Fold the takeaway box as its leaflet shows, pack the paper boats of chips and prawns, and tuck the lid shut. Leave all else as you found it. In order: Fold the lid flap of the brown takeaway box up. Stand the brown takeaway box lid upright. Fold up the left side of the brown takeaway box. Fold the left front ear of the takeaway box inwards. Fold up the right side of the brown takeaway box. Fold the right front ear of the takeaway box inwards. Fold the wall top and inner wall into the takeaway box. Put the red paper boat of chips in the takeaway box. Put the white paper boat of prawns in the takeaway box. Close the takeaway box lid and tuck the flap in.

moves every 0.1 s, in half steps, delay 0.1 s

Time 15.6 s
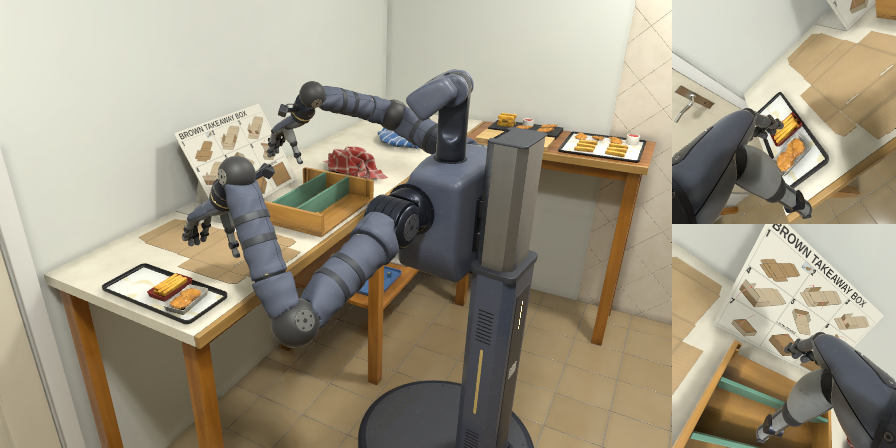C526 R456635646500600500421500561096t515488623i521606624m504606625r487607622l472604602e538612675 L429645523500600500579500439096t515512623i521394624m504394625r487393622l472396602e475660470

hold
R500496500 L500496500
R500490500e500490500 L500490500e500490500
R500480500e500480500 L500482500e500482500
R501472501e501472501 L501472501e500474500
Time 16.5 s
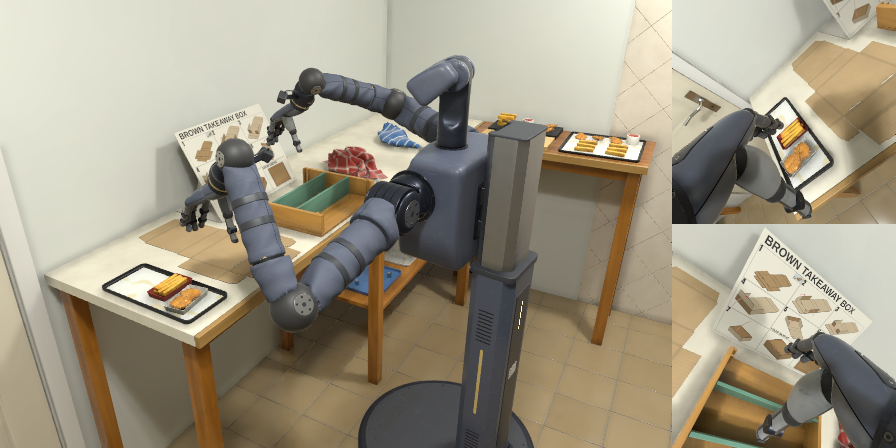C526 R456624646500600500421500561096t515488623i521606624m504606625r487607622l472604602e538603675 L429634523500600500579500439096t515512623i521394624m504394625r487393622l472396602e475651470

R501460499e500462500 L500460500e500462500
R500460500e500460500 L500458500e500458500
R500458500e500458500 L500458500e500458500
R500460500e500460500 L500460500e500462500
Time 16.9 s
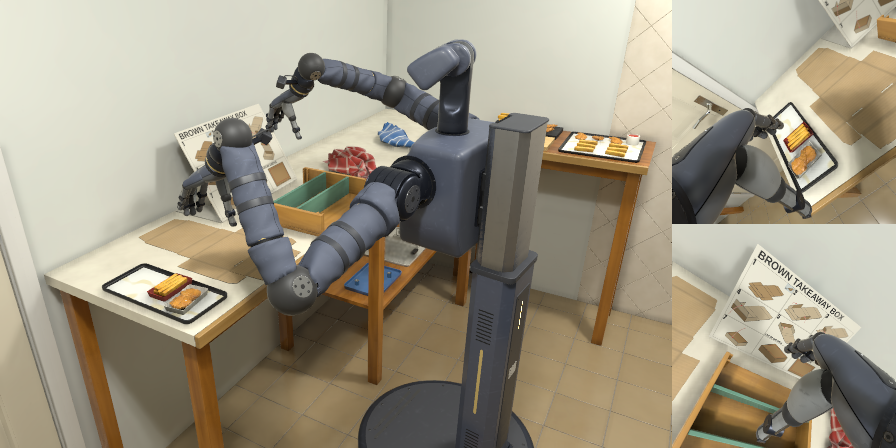C526 R456615646500600500421500561096t515488623i521606624m504606625r487607622l472604602e538594675 L429625523500600500579500439096t515512623i521394624m504394625r487393622l472396602e475641470

R500460500e500462500 L501460501e500460500
R500462500e500462500 L501462501e500462500
R501462501e501462501 L500462500e500464500
R501464501e501462501 L500462500e500464500
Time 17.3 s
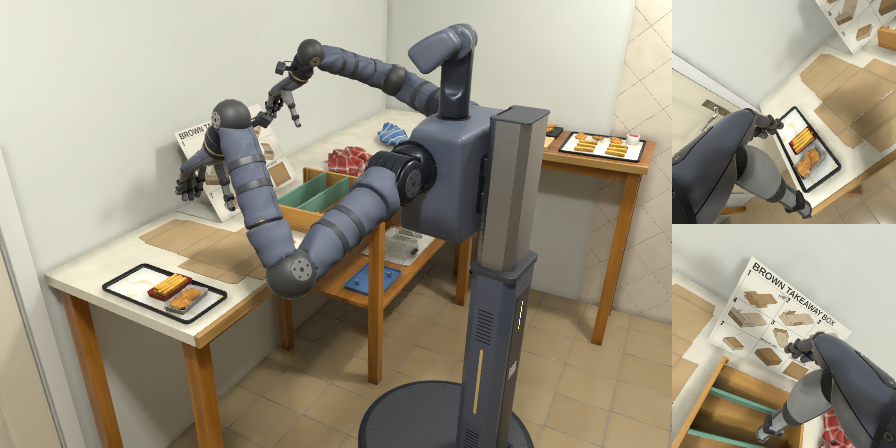C526 R456606645500600500421500561096t515488623i521606624m504606625r487607622l472604602e538585674 L429616523500600500579500439096t515512623i521394624m504394625r487393622l472396602e475633470

R500464500e500462500 L500462500e500462500
R500462500e500464500 L500464500e500464500
R500462500e500464500 L500464500e500464500
R501464499e500464500 L500464500e500464500
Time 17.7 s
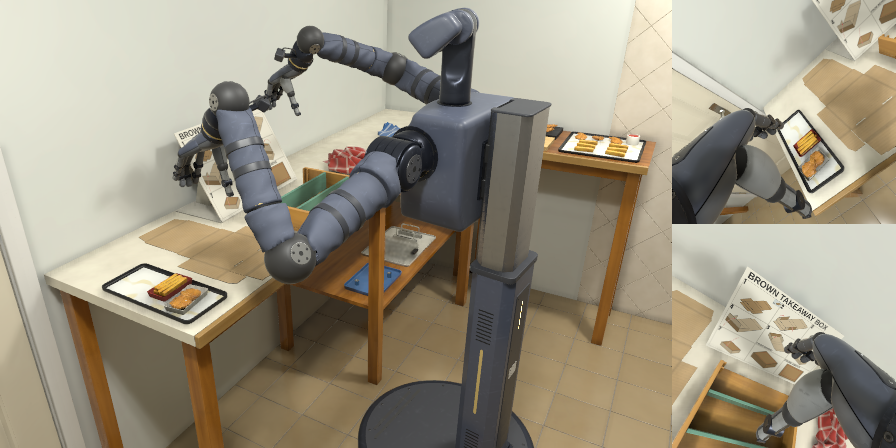C526 R456598646500600500421500561096t515488623i521606624m504606625r487607622l472604602e538577675 L429608523500600500579500439096t515512623i521394624m504394625r487393622l472396602e475624470

R501464499e500464500 L501464501e500464500
R501466501e500466500 L501464501e500466500
R501466501e500466500 L500466500e500466500
R500466500e500466500 L500466500e500466500
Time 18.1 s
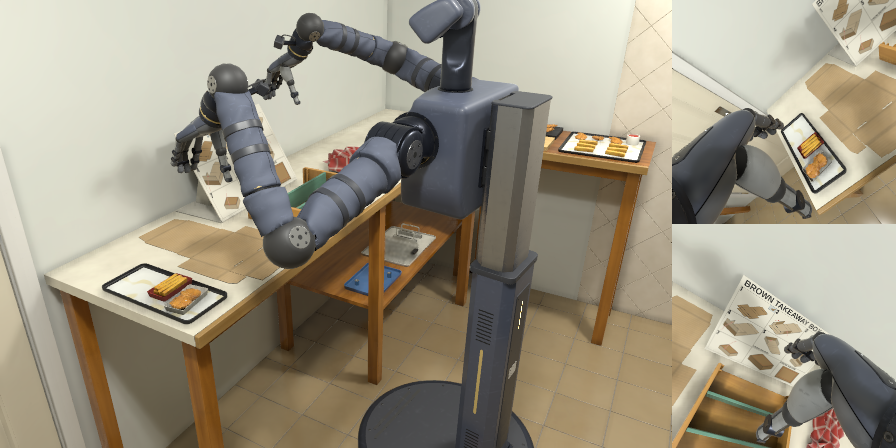C526 R456590646500600500421500561096t515488623i521606624m504606625r487607622l472604602e538569675 L429600523500600500579500439096t515512623i521394624m504394625r487393622l472396602e475616470

R500464500e500464500 L500464500e500466500
R500464500e500464500 L501464499e500464500
R500466500e500466500 L501466499e501466501
R500464500e500464500 L501462501e500464500
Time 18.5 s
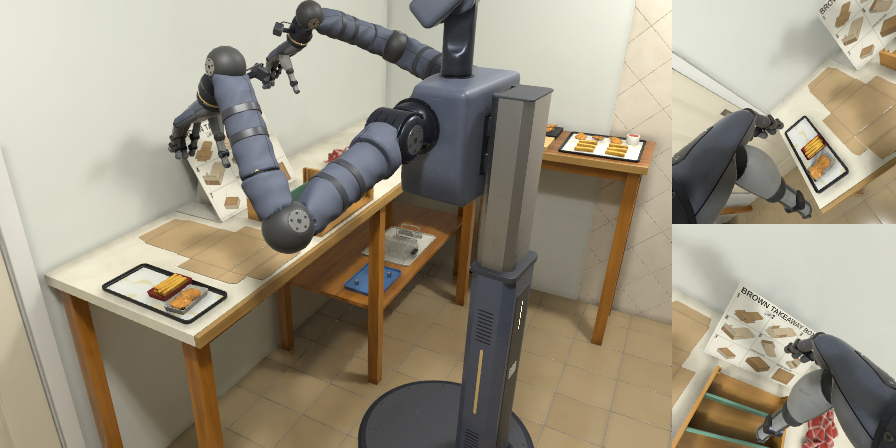C526 R456582646500600500421500561096t515488623i521606624m504606625r487607622l472604602e538561675 L429592523500600500579500439096t515512623i521394624m504394625r487393622l472396602e475609470

R500462500e500464500 L501462501e500462500
R501464501e500464500 L500464500e500464500
R501468501e501466501 L500468500e501468501
R500472500e500468503 L500474500e503474503
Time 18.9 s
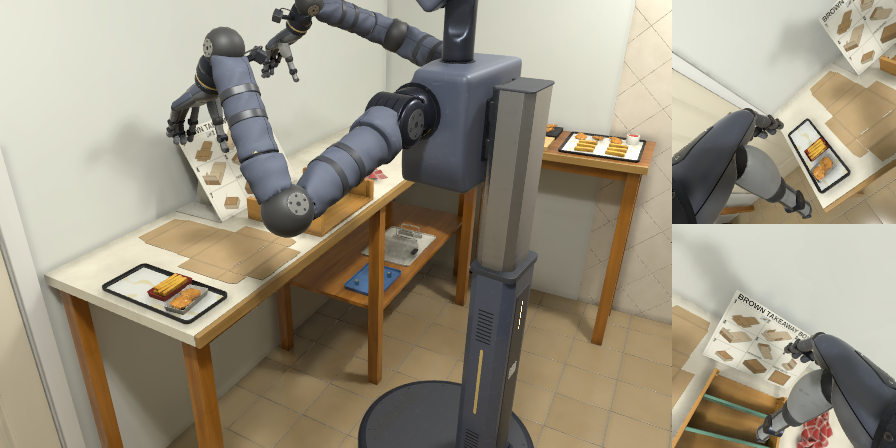C526 R456574646500600500421500561096t515488623i521606624m504606625r487607622l472604602e538553675 L429584523500600500579500439096t515512623i521394624m504394625r487393622l472396602e475601470

R500482500e500478503 L500482500e504482501
R501492501 L500492500
hold
R500498500
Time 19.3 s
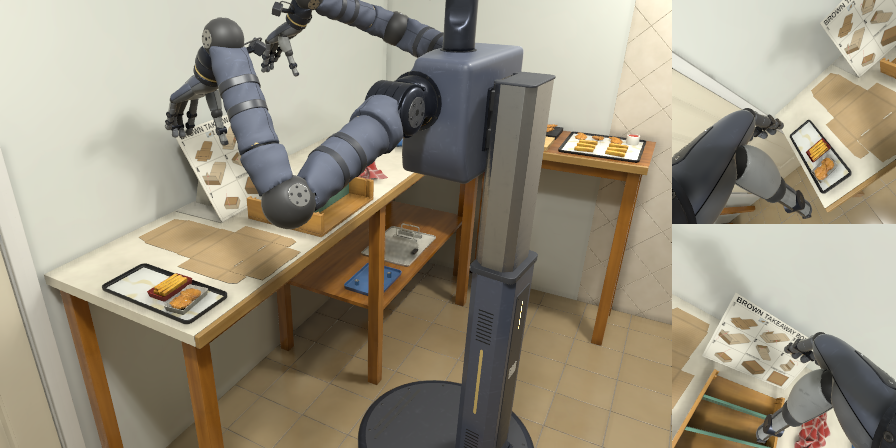C526 R456571646500600500421500561096t515488623i521606624m504606625r487607622l472604602e538548675 L429581523500600500579500439096t515512623i521394624m504394625r487393622l472396602e476597470

hold
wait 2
B500500503
B500500509
B500500516
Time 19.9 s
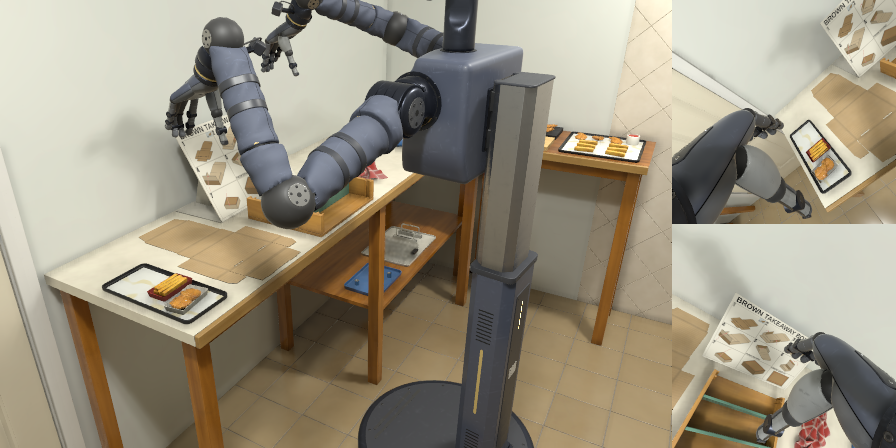C526 R456571645500600500421500561096t515488623i521606624m504606625r487607622l472604602e538548675 L429581522500600500579500439096t515512623i521394624m504394625r487393622l472396602e476597470

B500500523
B500500531
R500498497 B500500538
L503498497 B500500544
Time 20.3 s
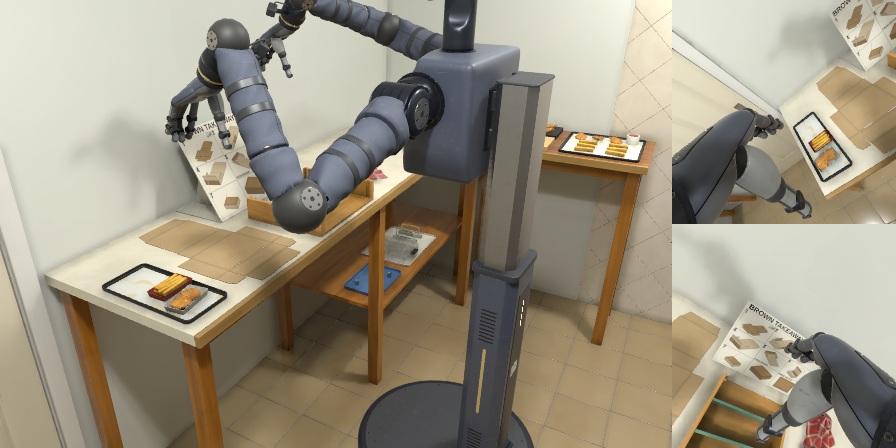C526 R450571637500600500417500555096t515488623i521606624m504606625r487607622l472604602e531548672 L432581513500600500583500445096t515512623i521394624m504394625r487393622l472396602e482597464

R500500497 B500500549
L501500499 B500500555
B500500560
B500500565
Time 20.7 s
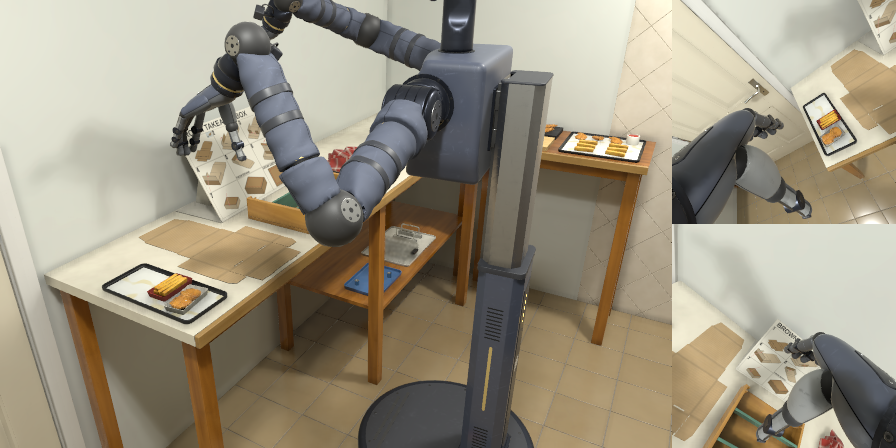C526 R441571618500600500409500543096t515488623i521606624m504606625r487607622l472604602e515548664 L442581492500600500591500458096t515512623i521394624m504394625r487393622l472396602e498597451

B500500569
R501498499 L501498499 B500500573
B500500576
B500500579
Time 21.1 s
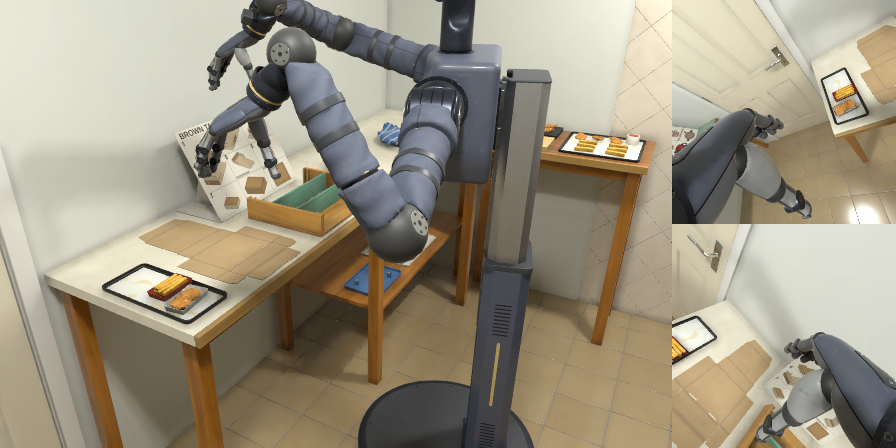C526 R433571588500600500403500523096t515488623i521606624m504606625r487607622l472604602e495548649 L460581466500600500597500477096t515512623i521394624m504394625r487393622l472396602e524597438

L503500500 B500500581
B500500582
B500500583
B500500583
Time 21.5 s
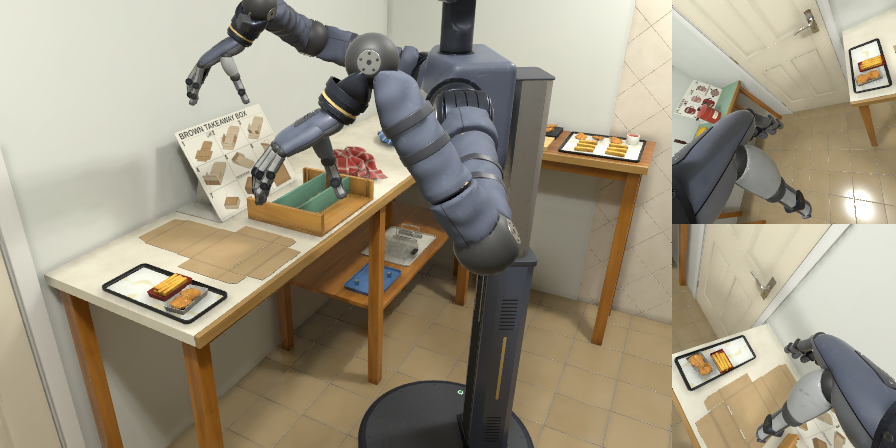C526 R431571553500600500400500498096t515488623i521606624m504606625r487607622l472604602e477548627 L488581440500600500600500502096t515512623i521394624m504394625r487393622l472396602e556597429

B500500582
R500500500 B500500581
B500500580
B500500577
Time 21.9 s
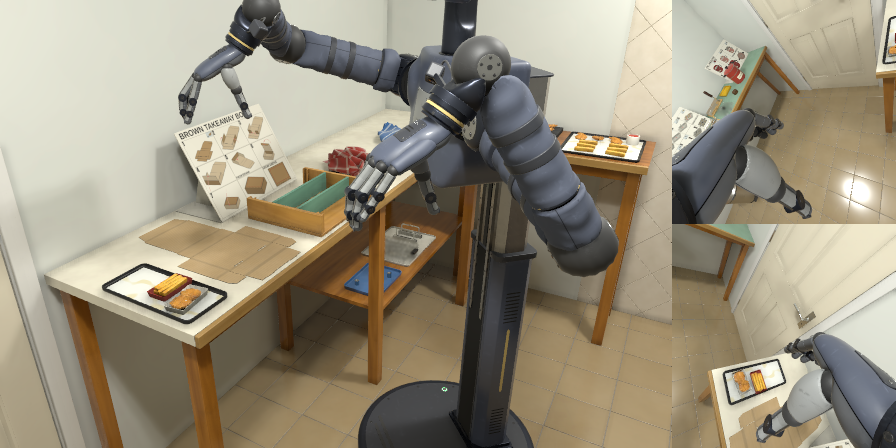C526 R439571517500600500404500473096t515488623i521606624m504606625r487607622l472604602e464548601 L522581423500600500596500527096t515512623i521394624m504394625r487393622l472396602e591597429

B500500574
B500500570
R500498503 B500500566
L499498501 B500500561
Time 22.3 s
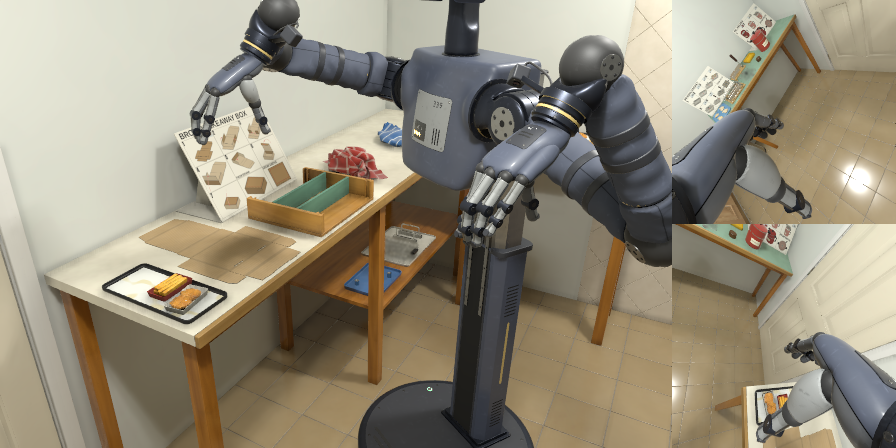C526 R453571487500600500412500452096t515488623i521606624m504606625r487607622l472604602e459548575 L555581414500600500588500548096t515512623i521394624m504394625r487393622l472396602e621597436

B500500556
B500500550
B500500544
R497500503 B500500537
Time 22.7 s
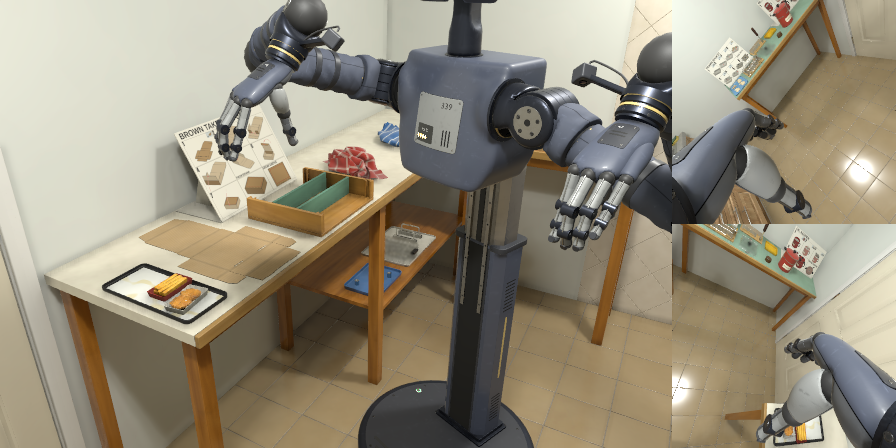C526 R468571467500600500422500437096t515488623i521606624m504606625r487607622l472604602e459548554 L582581413500600500578500563096t515512623i521394624m504394625r487393622l472396602e643597446

B500500531
L496500501 B500500524
B500500517
R497500503 B500500510
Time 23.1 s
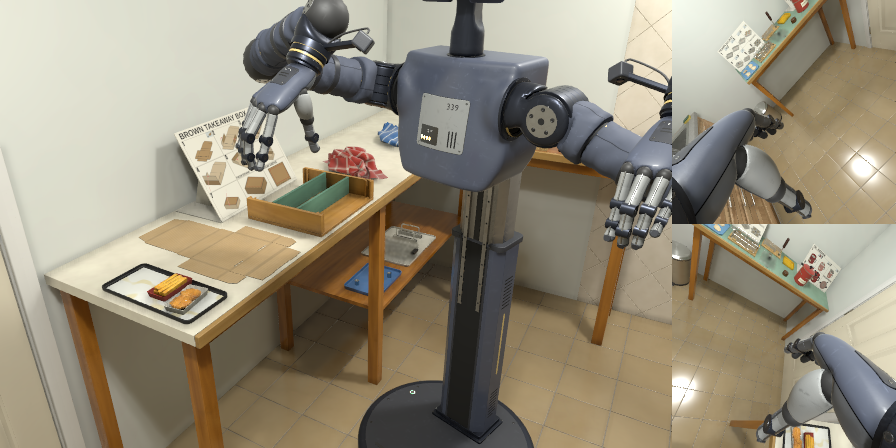C526 R478571457500600500429500430096t515488623i521606624m504606625r487607622l472604602e460548543 L597581415500600500571500570096t515512623i521394624m504394625r487393622l472396602e654597454

L497498500 B501500504
B509500500
B521500499
B533500500
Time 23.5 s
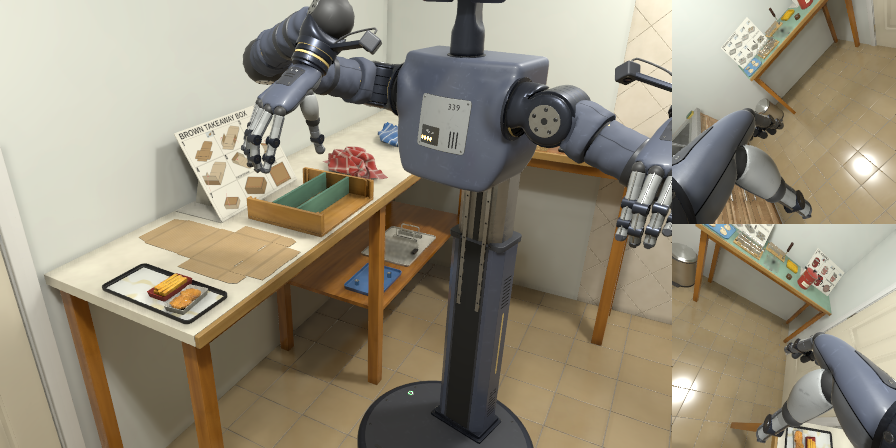C526 R480571456500600500430500429096t515488623i521606624m504606625r487607622l472604602e459548540 L599581415500600500570500572096t515512623i521394624m504394625r487393622l472396602e655596454

B544500500
B553500500
B559500500
B562500500
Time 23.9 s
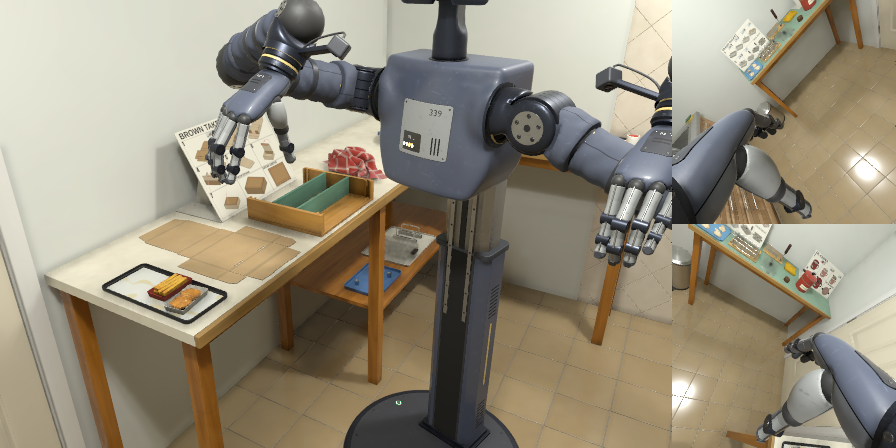C526 R466571442500600500430500429096t515488623i521606624m504606625r487607622l472604602e446548527 L585581401500600500570500572096t515512623i521394624m504394625r487393622l472396602e642596441

B562500500
B559500500
B554500500
B545500500
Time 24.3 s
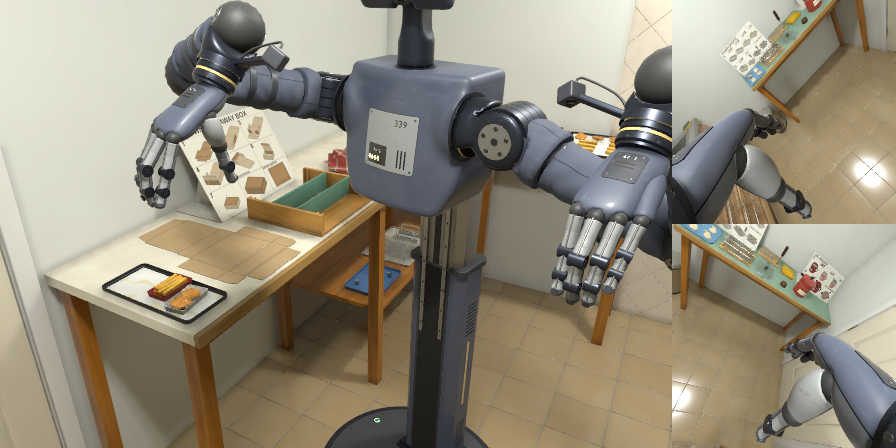C526 R447571422500600500430500429096t515488623i521606624m504606625r487607622l472604602e428548508 L566581381500600500570500572096t515512623i521394624m504394625r487393622l472396602e624596422

B535500500
B523500500
B510500500
B501500496
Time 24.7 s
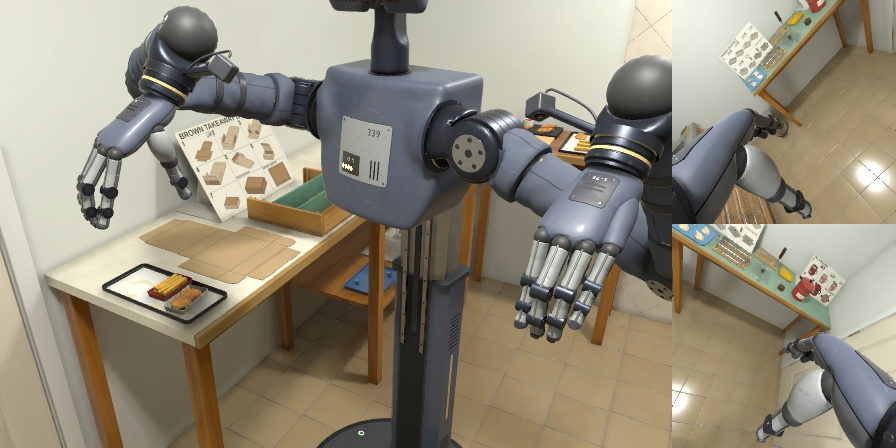C526 R435572410500600501430501429096t515488623i521606624m504606625r487607622l472604602e416548496 L554581369500600501570499572096t515512623i521394624m504394625r487393622l472396602e612596410

B499500489
B499500481
B500500472
R490504498 L492502497 B500500464
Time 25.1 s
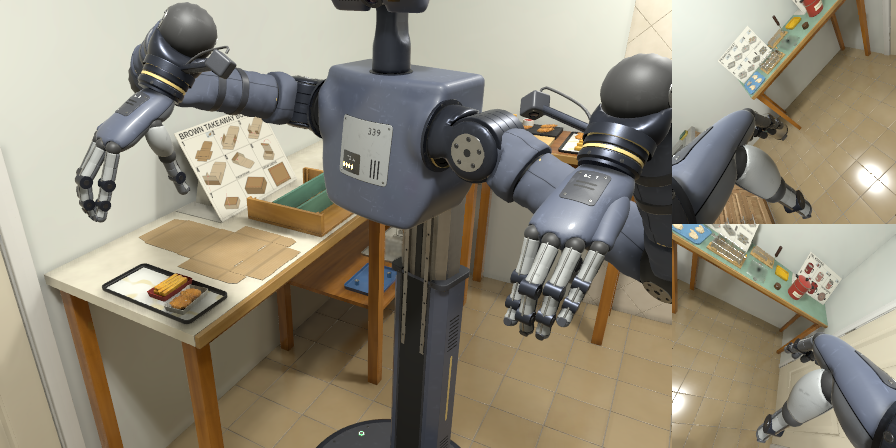C526 R434571414500600500428500431096t515488623i521606624m504606625r487607622l472604602e416548500 L551581370500600500572500569096t515512623i521394624m504394625r487393622l472396602e609596408

B500500457
B500500451
L501498504 B500500444
R501498504 L500498503 B500500438
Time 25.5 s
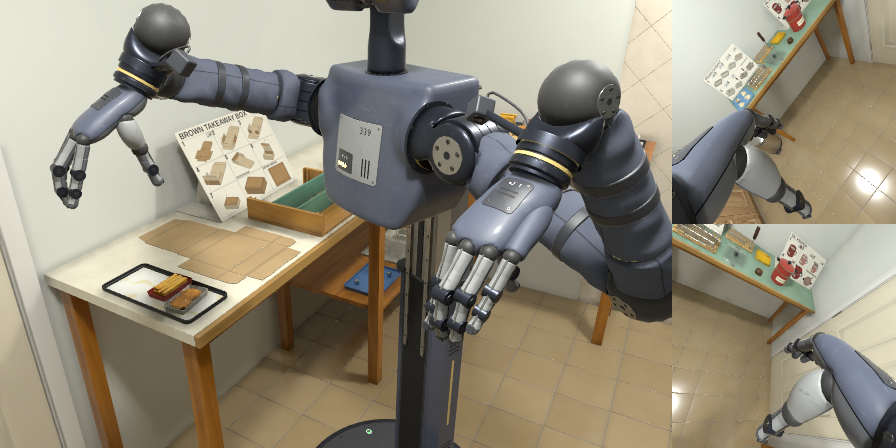C526 R419571427500600500420500440096t515488623i521606624m504606625r487607622l472604602e414548515 L531581368500600500580500560096t515512623i521394624m504394625r487393622l472396602e594596398

B500500433
L496500501 B500500429
B500500425
B500500422
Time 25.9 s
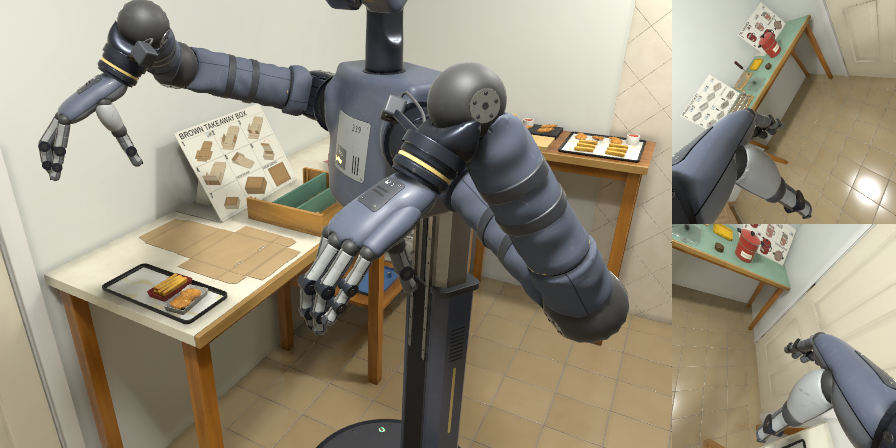C526 R403571451500600500409500458096t515488623i521606624m504606625r487607622l472604602e415548538 L500581371500600500591500542096t515512623i521394624m504394625r487393622l472396602e568596388

B500500420
B500500419
B500500418
R499500501 B500500419
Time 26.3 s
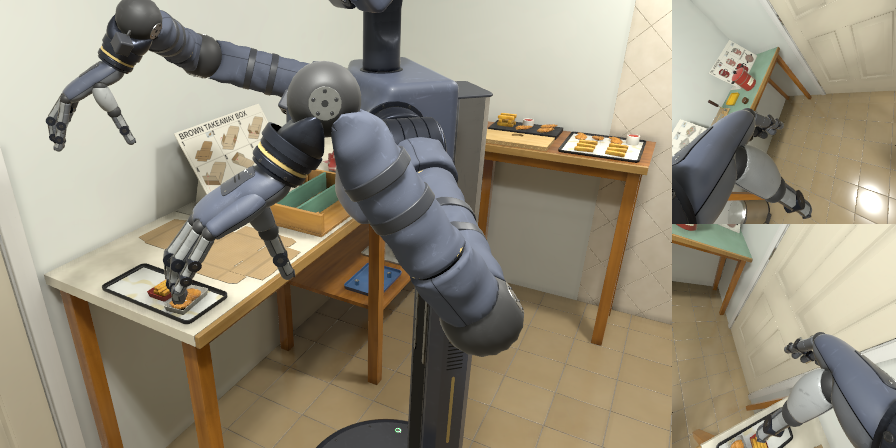C526 R391571484500600500402500481096t515488623i521606624m504606625r487607622l472604602e423548566 L465581383500600500598500519096t515512623i521394624m504394625r487393622l472396602e535596383

B500500420
B500500422
B500500425
B500500429
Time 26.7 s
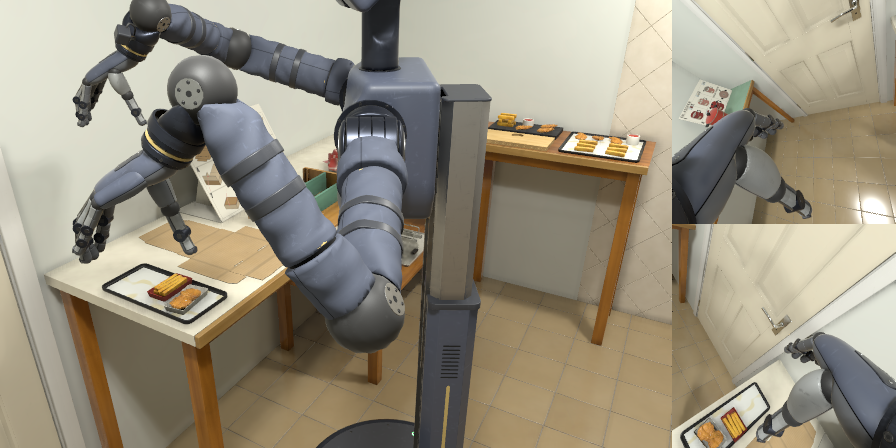C526 R386571520500600500400500506096t515488623i521606624m504606625r487607622l472604602e438548591 L433581403500600500600500494096t515512623i521394624m504394625r487393622l472396602e502596386

B500500434
B500500439
B500500445
R503500497 L501500499 B500500452
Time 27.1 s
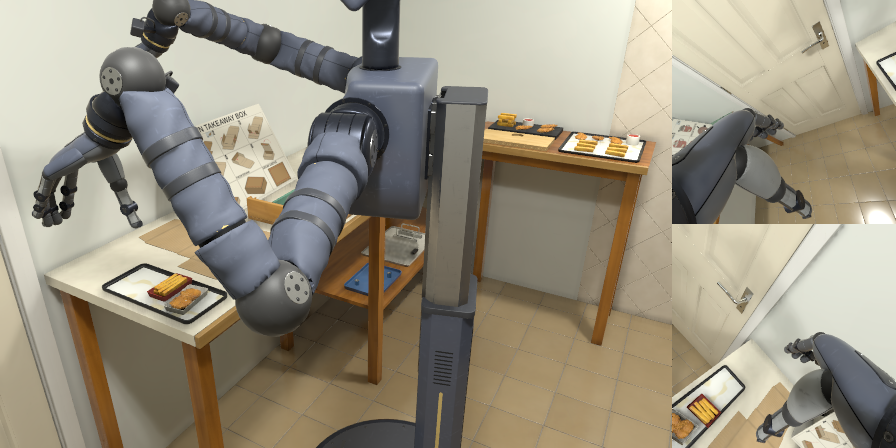C526 R389571549500600500403500526096t515488623i521606624m504606625r487607622l472604602e454548608 L412581425500600500597500474096t515512623i521394624m504394625r487393622l472396602e475596394

B500500459
R500498497 B500500466
B500500474
L501500496 B500500482
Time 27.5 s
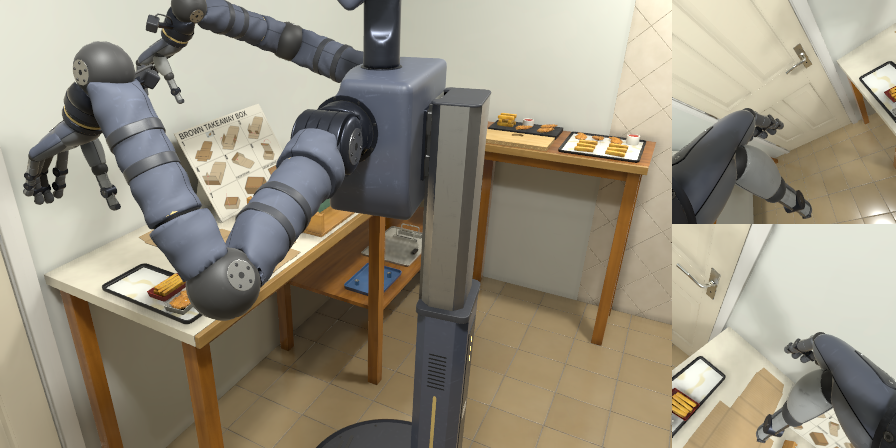C526 R395571567500600500408500538096t515488623i521606624m504606625r487607622l472604602e467548617 L400581442500600500592500462096t515512623i521394624m504394625r487393622l472396602e459596403

R500500497 B500500490
hold
hold
hold
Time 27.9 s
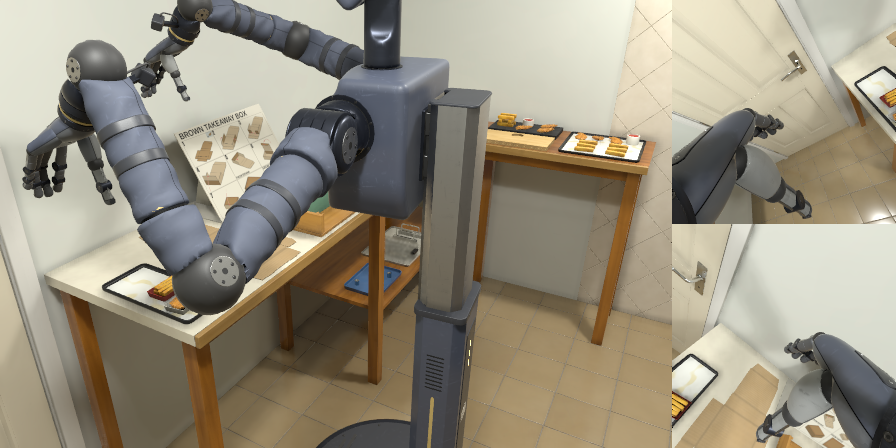C526 R396571572500600500409500542096t515488623i521606624m504606625r487607622l472604602e470548619 L398581446500600500591500458096t515512623i521394624m504394625r487393622l472396602e455596405

hold
hold
B500500499
B503500490
B508500476
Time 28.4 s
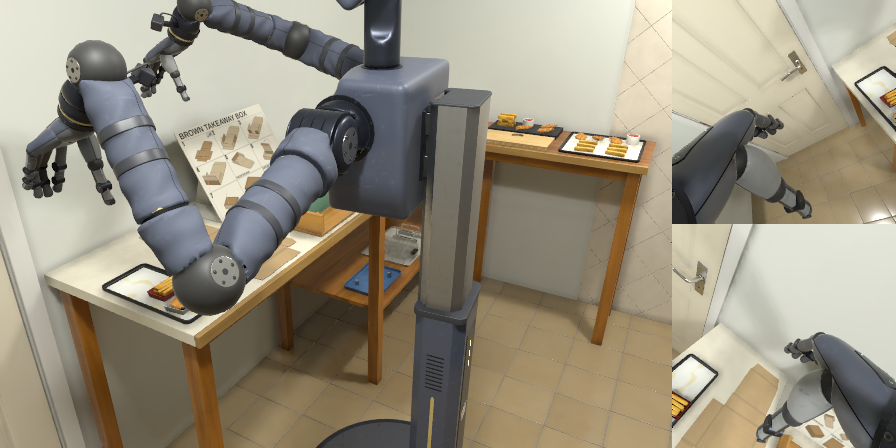C526 R396571572500600500409500542096t515488623i521606624m504606625r487607622l472604602e470548619 L398581446500600500591500458096t515512623i521394624m504394625r487393622l472396602e455596405

L497500506 B512500465
R496504510 B511500466
B507500479
R503498497 L504498496
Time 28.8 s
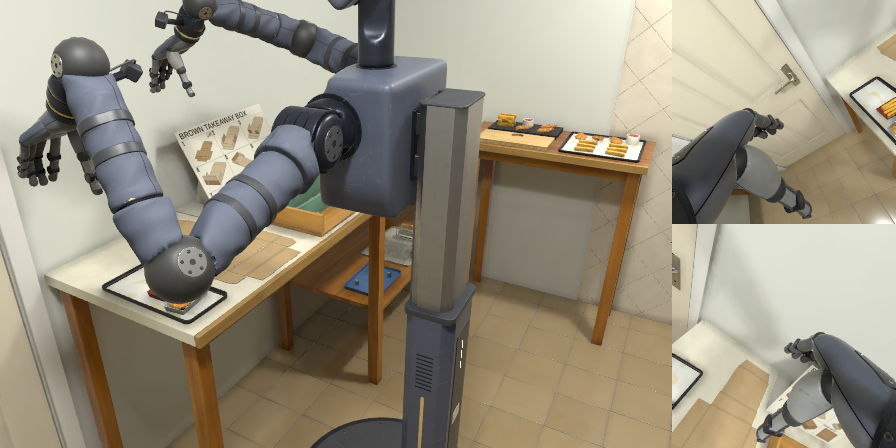C526 R397571585500600500413500550096t515488623i521606624m504606625r487607622l472604602e475548626 L388581460500600500587500451096t515512623i521394624m504394625r487393622l472396602e442596414

hold
hold
hold
hold
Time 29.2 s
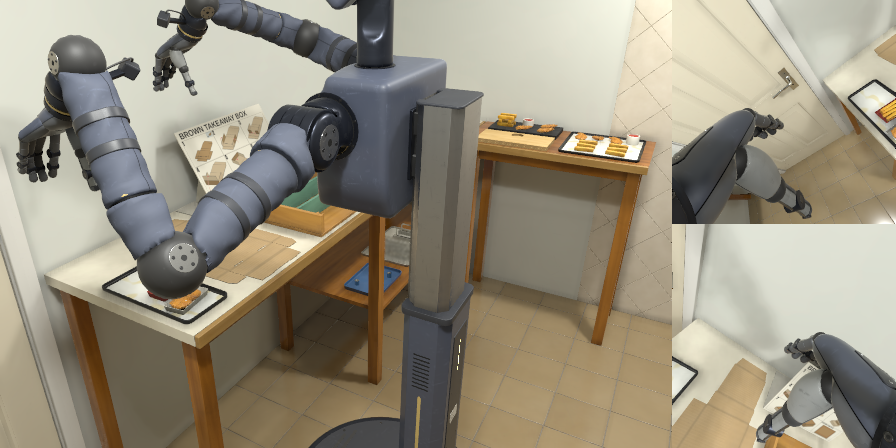C526 R398571586500600500414500550096t515488623i521606624m504606625r487607622l472604602e476548626 L388581461500600500586500450096t515512623i521394624m504394625r487393622l472396602e440596415

hold
hold
hold
hold
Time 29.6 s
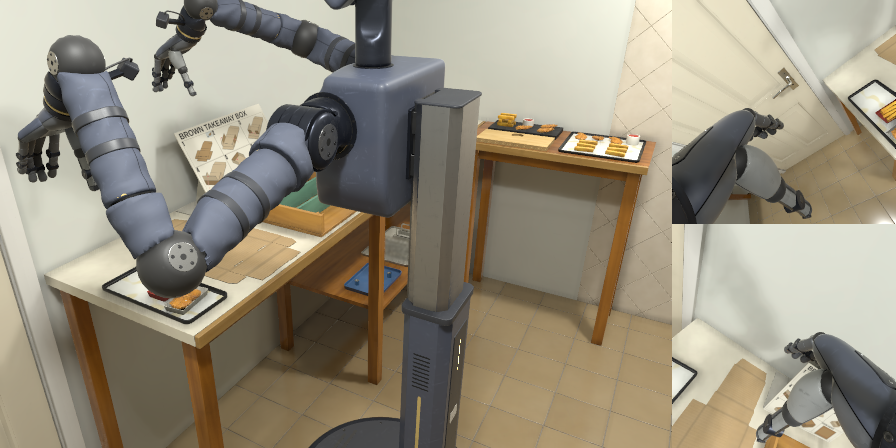C526 R397571587500600500414500550096t515488623i521606624m504606625r487607622l472604602e476548626 L387581462500600500586500450096t515512623i521394624m504394625r487393622l472396602e440596415

hold
R499502501
R499506496494500500500
R499510484486498500500
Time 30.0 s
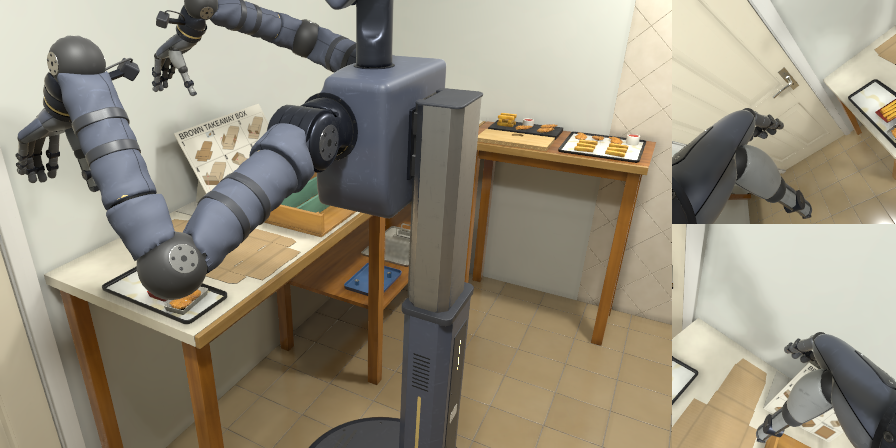C526 R398571586500600500414500550096t515488623i521606624m504606625r487607622l472604602e476548626 L387581461500600500586500450096t515512623i521394624m504394625r487393622l472396602e440596415

R499514470476498501500e501510507
R499520459467500501500e504512510
R501522449460500500500e501520510
R502520439451500498500e500528511
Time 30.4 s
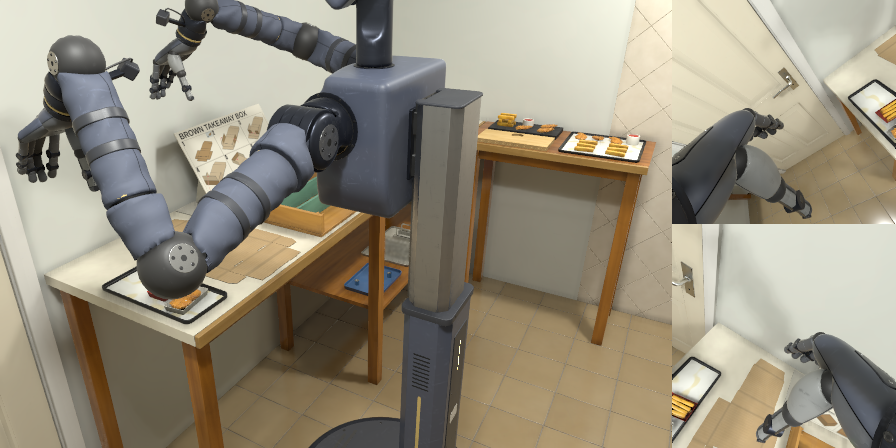C526 R397574580500599483413508549096t515488623i521606624m504606625r487607622l472604602e476551628 L387581461500600500586500450096t515512623i521394624m504394625r487393622l472396602e440597415

R505516431441504497500e504528516
R509508424432506494500e505532517
R515496418424510488500e505540517
R518484418414514481500e505544517
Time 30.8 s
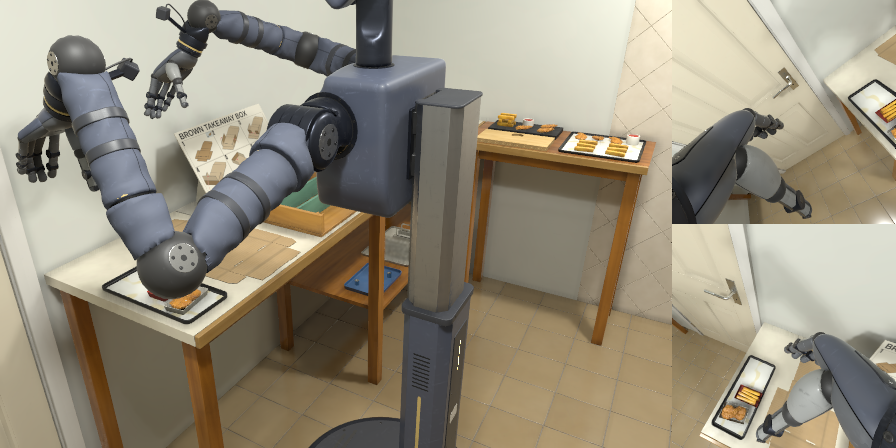C526 R398577563501582443415531543096t515488623i521606624m504606625r487607622l472604602e477557631 L387581461500600500586500450096t515512623i521394624m504394625r487393622l472396602e440596415

R519470422407518474500e511542520
R516456434401522465500e513546519
R513444448397524455500e510556516
R507432470390526445500e515558519
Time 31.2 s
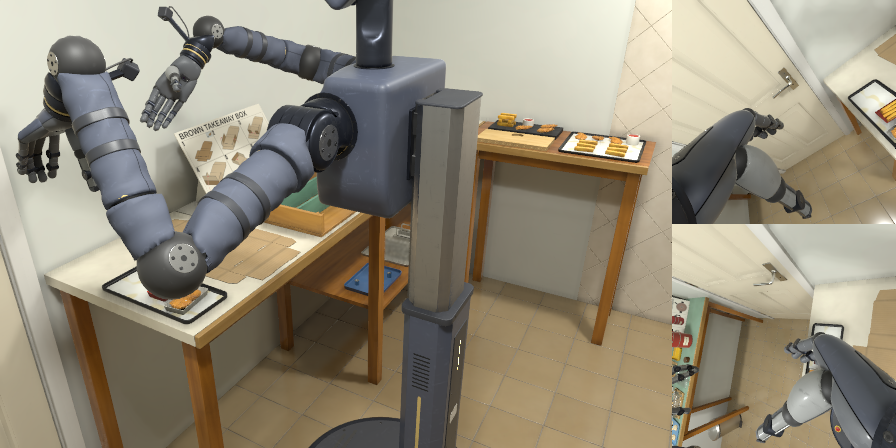C526 R402569544501527404430569519096t515488623i521606624m504606625r487607622l472604602e478566634 L387581461500600500586500450096t515512623i521394624m504394625r487393622l472396602e440597415

R496428496386528435500e517554517
R484434524385526425500e521564516
R473446549384524418500e521562513
R460466573381524412500e527562513
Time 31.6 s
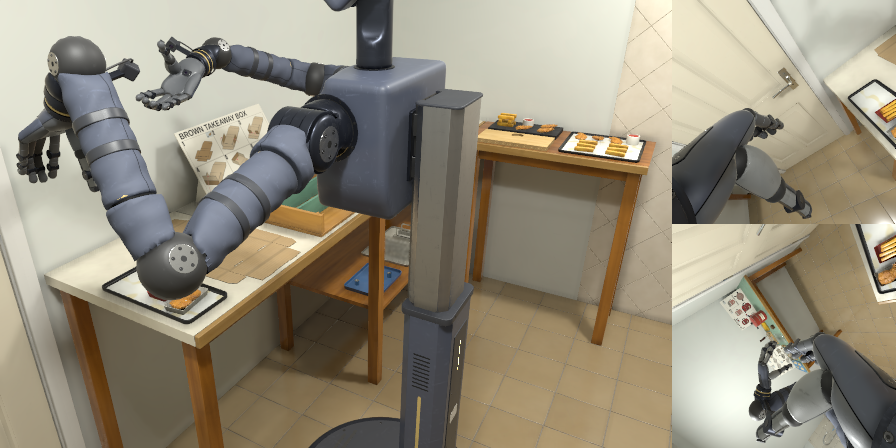C526 R400551543474451416468586460096t515488623i521606624m504606625r487607622l472604602e482579638 L387581461500600500586500450096t515512623i521394624m504394625r487393622l472396602e440597415

R452494591381522407500e527562510
R451526604381520404500
R452562608379518402500
R459594604379518402500
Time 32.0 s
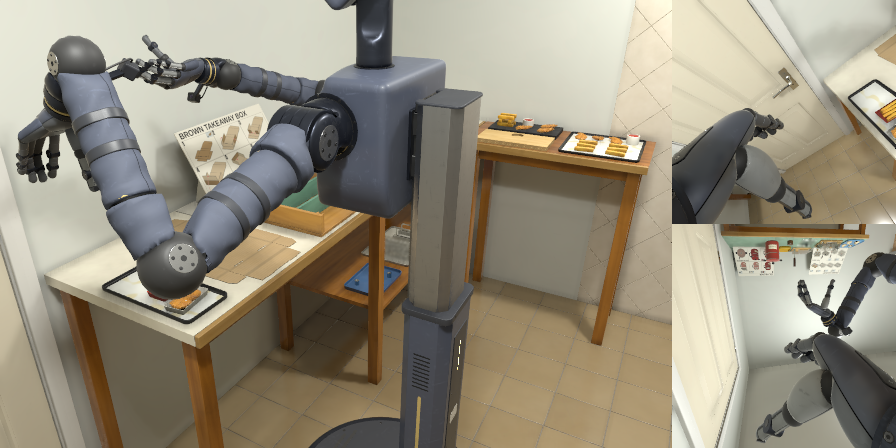C526 R388549564421441481500530405096t515488623i521606624m504606625r487607622l472604602e488591641 L387581461500600500586500450096t515512623i521394624m504394625r487393622l472396602e440597415

R474624593384520404500
R489646580389524407500
R504660567399528411500e537542503
R516668560415534416500e532524507
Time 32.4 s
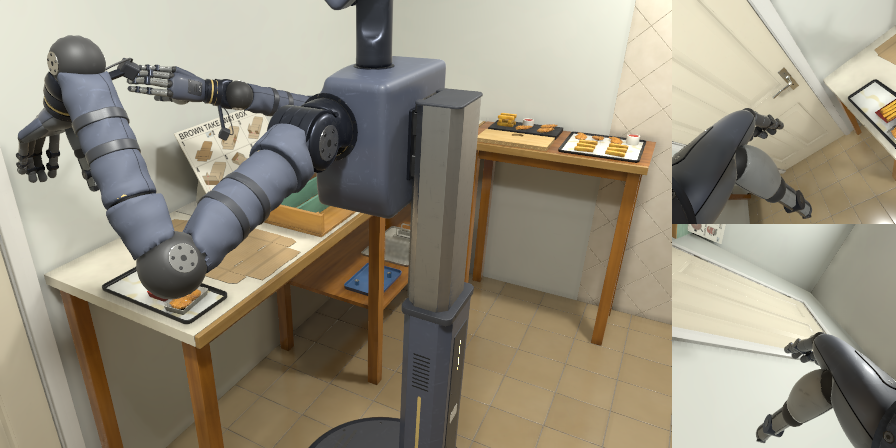C526 R381577586403514519476450417096t515488623i521606624m504606625r487607622l472604602e496603642 L387581461500600500586500450096t515512623i521394624m504394625r487393622l472396602e440596415

R528664560433540423500e527512510
R539656557447544429500e522506512
R550644554454548436500e520500512
R562632552460550442500e518500510
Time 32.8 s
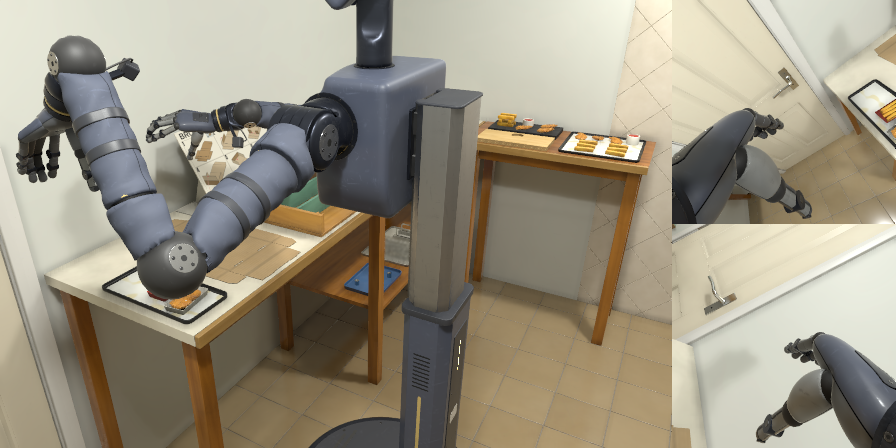C526 R388616599436575518425445464096t515488623i521606624m504606625r487607622l472604602e502607644 L387581461500600500586500450096t515512623i521394624m504394625r487393622l472396602e440597415

R570616546467548446500e517500509
R573600540474548450500e515500507
R573586535479546456500e513498507
R569572530485542462500e511498506
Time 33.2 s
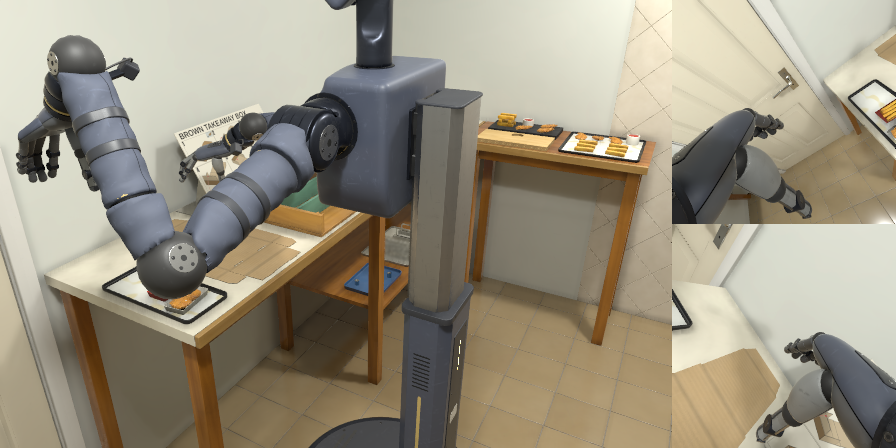C526 R405643609479597511403478509096t515488623i521606624m504606625r487607622l472604602e507607646 L387581461500600500586500450096t515512623i521394624m504394625r487393622l472396602e440596415

R565558526489536469500e510498504
R558546522492532474500e510500504
R548538518495526477500e506500503
R537526512496520482500e503500503
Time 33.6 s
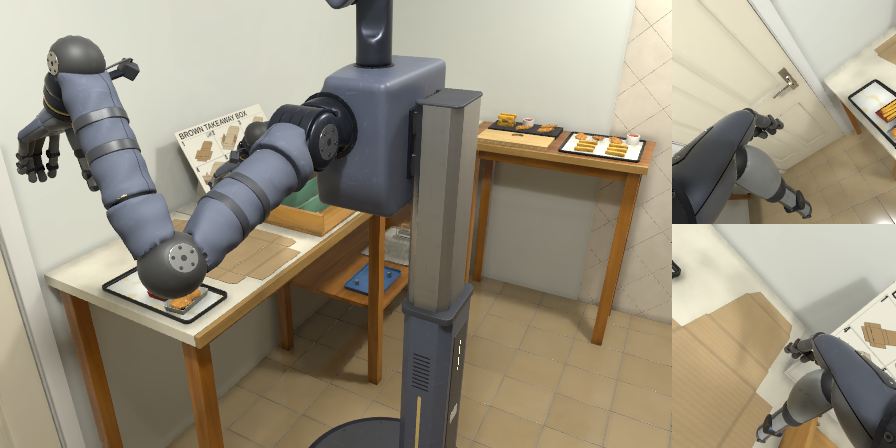C526 R420657615505600503407504538096t515488623i521606624m504606625r487607622l472604602e510607647 L387581461500600500586500450096t515512623i521394624m504394625r487393622l472396602e440597415

R527518507499514487500e501500501
R516510504499508493500
hold
R501500501
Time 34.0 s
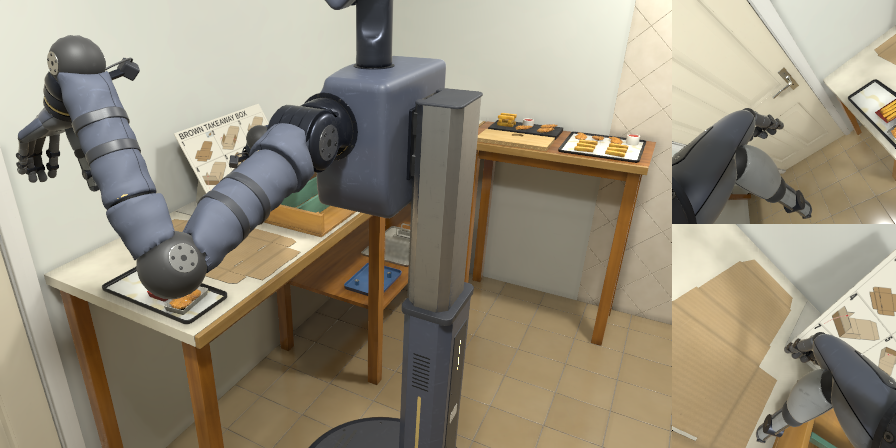C526 R427661616515599499413514548096t515488623i521606624m504606625r487607622l472604602e511607648 L387581461500600500586500450096t515512623i521394624m504394625r487393622l472396602e440596415

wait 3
L499502501
L497504503501500499500
L494510508
L490516513503498497500e496508507
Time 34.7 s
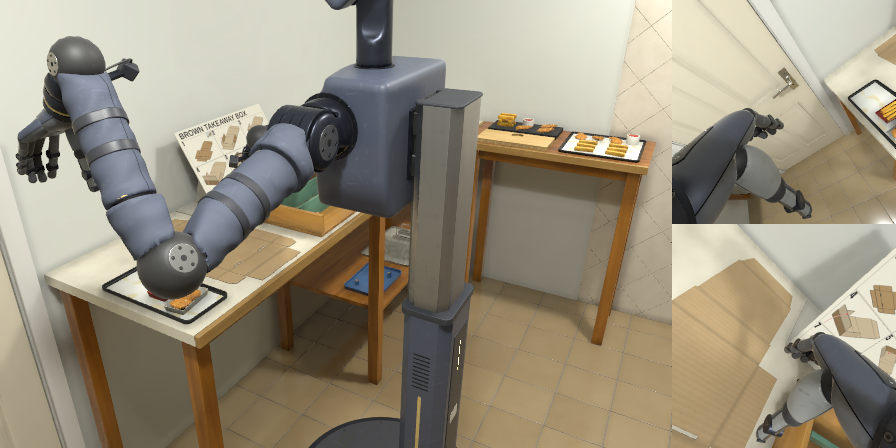C526 R427661617515599499413514548096t515488623i521606624m504606625r487607622l472604602e511607648 L387581462500600500586500450096t515512623i521394624m504394625r487393622l472396602e440597415

L486522517504498496500e493512510
L483526522506498494500e491514511
L480532528506498492500e490516513
L480536534506498492500e490518515
